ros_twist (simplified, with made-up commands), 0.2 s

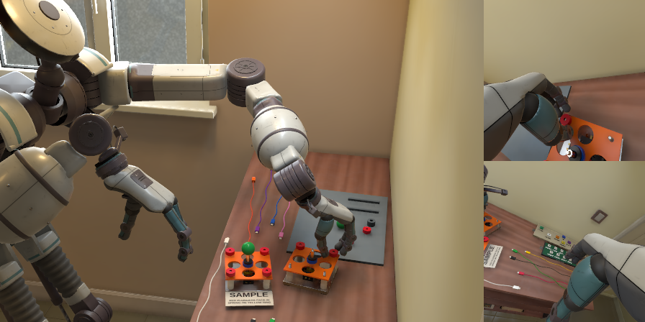R 618 -331 319, 0 0 -100, 100 0 0, 119, tips 21 -14 152, 30 130 154, 6 130 155. L 873 142 74, 0 0 -100, -66 -75 0, 28, tips 21 -34 153, 34 -82 155, 9 -82 154. Base. Camera 1216 -1279 1059, -35 82 -45, 92 40 1

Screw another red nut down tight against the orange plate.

right_twist: {linear: {x: 0.000, y: 0.000, z: 0.000}, angular: {x: 0.00, y: 0.00, z: 0.00}}
right_gripper: {position: 0.119}
right_thumb: {thumb_x: 0.000, thumb_y: 0.000, thumb_z: 0.000}
right_index: {index_x: 0.000, index_y: 0.000, index_z: 0.000}
right_middle: {middle_x: 0.000, middle_y: 0.000, middle_z: 0.000}
left_twist: {linear: {x: 0.004, y: -0.001, z: 0.003}, angular: {x: 0.02, y: -0.02, z: 1.52}}
left_gripper: {position: 0.028}
left_thumb: {thumb_x: 0.000, thumb_y: 0.000, thumb_z: 0.000}
left_index: {index_x: 0.000, index_y: 0.000, index_z: 0.000}
left_middle: {middle_x: 0.000, middle_y: 0.000, middle_z: 0.000}
cmd_vel: {linear: {x: 0.000, y: 0.000}, angular: {z: 0.00}}
